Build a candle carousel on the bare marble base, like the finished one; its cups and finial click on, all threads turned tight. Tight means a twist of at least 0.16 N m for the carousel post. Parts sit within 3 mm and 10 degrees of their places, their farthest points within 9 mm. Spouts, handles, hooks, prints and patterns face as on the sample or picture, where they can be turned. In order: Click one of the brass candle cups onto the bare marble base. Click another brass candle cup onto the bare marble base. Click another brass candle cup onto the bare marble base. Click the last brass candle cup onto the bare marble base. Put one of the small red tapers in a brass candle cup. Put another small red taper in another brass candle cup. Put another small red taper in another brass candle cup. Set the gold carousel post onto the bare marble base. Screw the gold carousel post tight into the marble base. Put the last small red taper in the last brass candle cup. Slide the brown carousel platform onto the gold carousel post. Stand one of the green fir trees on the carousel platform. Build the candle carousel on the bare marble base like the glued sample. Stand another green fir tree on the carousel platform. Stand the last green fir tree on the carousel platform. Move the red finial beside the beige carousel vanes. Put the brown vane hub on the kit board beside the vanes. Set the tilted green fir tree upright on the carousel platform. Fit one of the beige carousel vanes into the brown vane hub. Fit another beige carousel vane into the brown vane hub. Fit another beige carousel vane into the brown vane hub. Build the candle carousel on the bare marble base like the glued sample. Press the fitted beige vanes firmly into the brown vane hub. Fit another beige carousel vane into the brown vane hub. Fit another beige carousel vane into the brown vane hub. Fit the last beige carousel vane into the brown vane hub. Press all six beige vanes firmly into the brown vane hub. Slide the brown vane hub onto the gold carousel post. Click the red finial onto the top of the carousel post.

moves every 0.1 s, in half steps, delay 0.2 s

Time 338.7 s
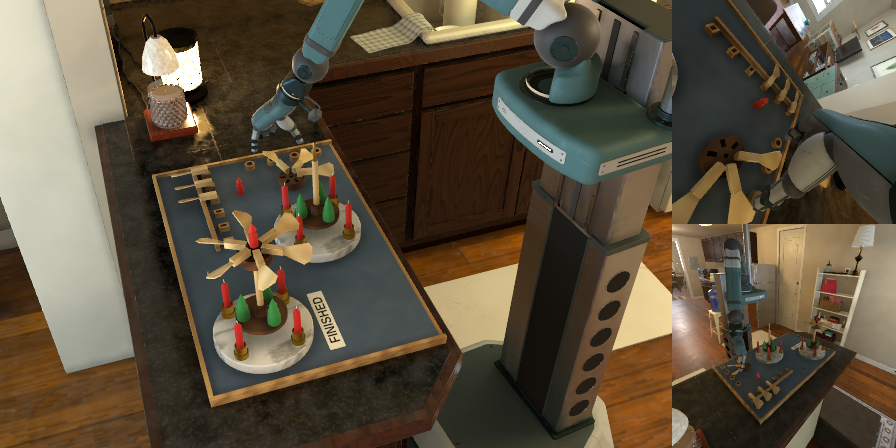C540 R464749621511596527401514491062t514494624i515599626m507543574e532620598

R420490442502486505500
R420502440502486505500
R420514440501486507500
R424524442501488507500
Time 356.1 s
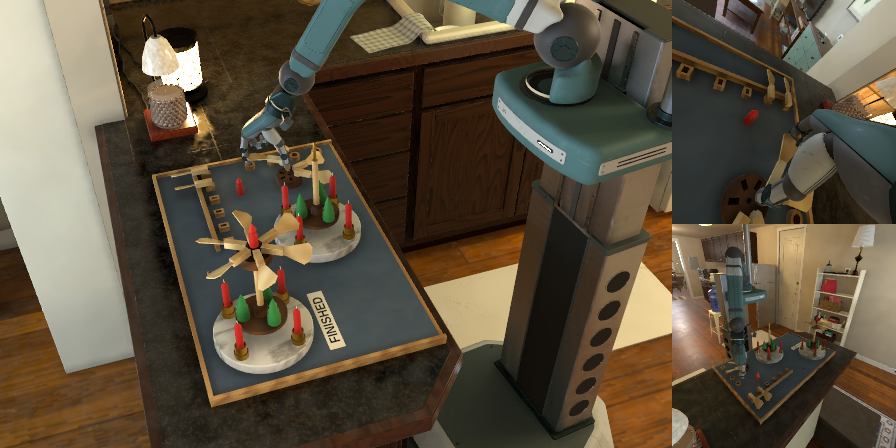C540 R459758618514599498405514527053t515500624i515592626m507545563e528629599

R500474500
R500478500
R500488500
hold
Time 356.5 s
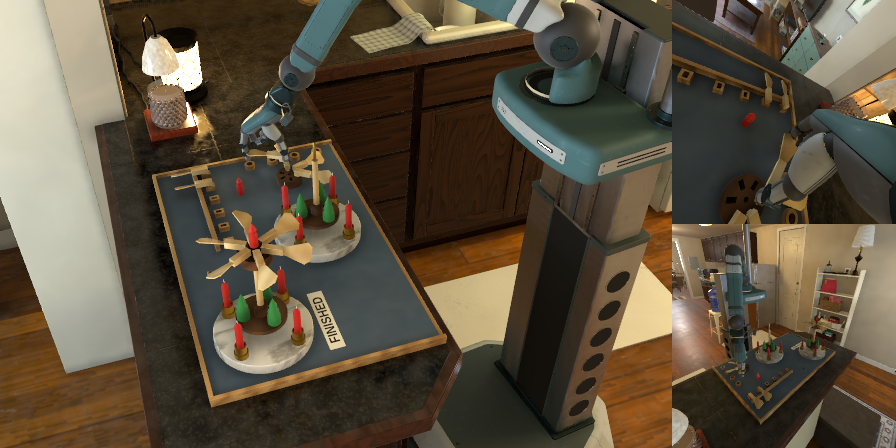C540 R459754618514599498405514527053t515500624i515592626m507545563e529626598

hold
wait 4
R500494500
R499488497
R496484491500496500500
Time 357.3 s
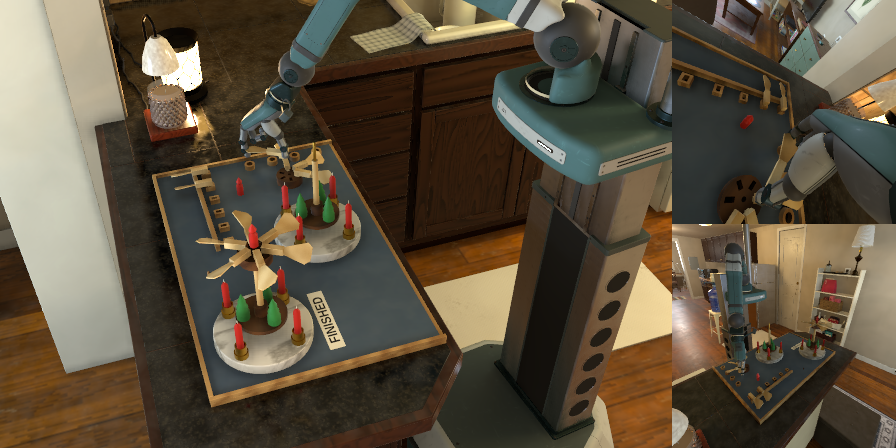C540 R459752618514599498405514527053t515500624i515592626m507545563e530625598

R489484481503490499500
R476486463505482503500
R464488446509476504500
R458490432511470505500
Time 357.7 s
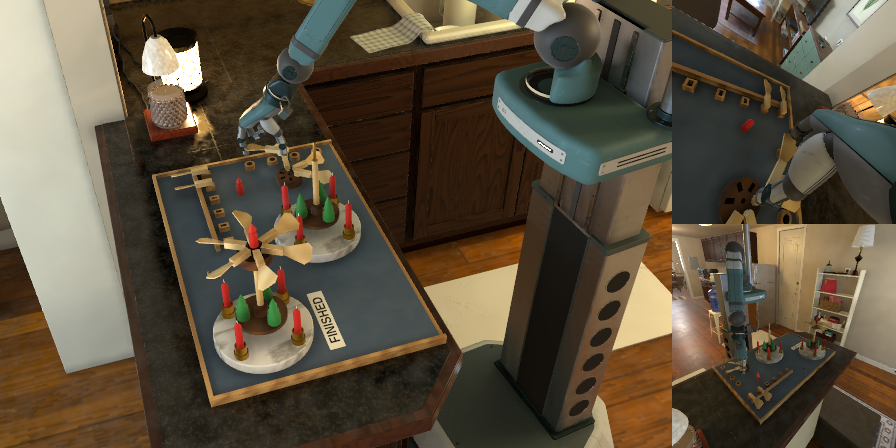C540 R458749616515599499404514525053t515500624i515592626m507545563e530623597

R455490424511466505500
R457492420513466506500
R463496417513466506500
R472500414513466506500
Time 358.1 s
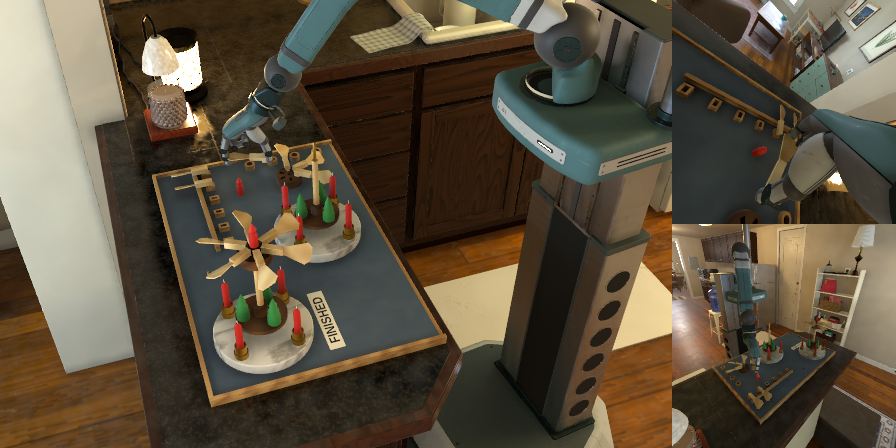C540 R449747603510599509401510505053t515500624i515592626m507545563e528624589

R480506414512466508500
R492512413513466509500
R502518411513466509500
R514526411512466508500
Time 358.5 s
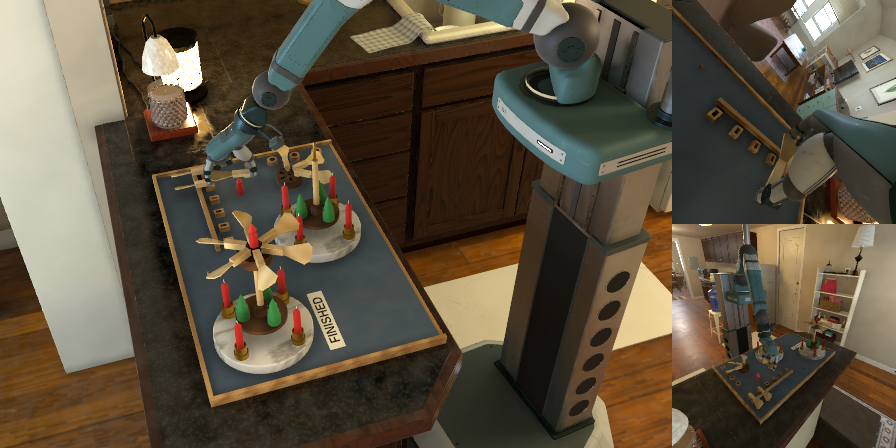C540 R442747586502598521402506480053t515500624i515592626m507545563e526626580

R522530411512466508500
R529534411512466508500
R532534413511468510500
R530532423509472509500
